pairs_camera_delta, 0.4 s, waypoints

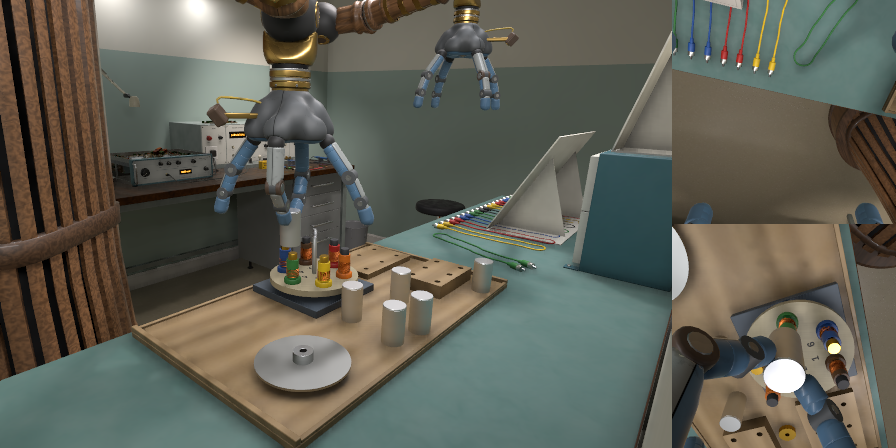R -72 -21 695, -3 97 26, 23 -24 94, 27, tips 0 -22 179, 116 0 177, 0 24 179, -121 0 175. L 303 -302 1107, -3 96 26, 31 26 -91, 195, tips 0 110 179, 110 0 179, 0 -110 179, -110 0 179. Camera 330, 3 -96 -26

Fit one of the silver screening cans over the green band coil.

R: position x=+4 y=+3 z=+9 rotation rx=+0.3 ry=+0.1 rz=-0.1 grip=-15 thumb thumb_x=+0 thumb_y=+8 thumb_z=-4 index index_x=+0 index_y=+0 index_z=-1 middle middle_x=+0 middle_y=-12 middle_z=-6 ring ring_x=+4 ring_y=+0 ring_z=+1 | L: position x=-1 y=+0 z=+0
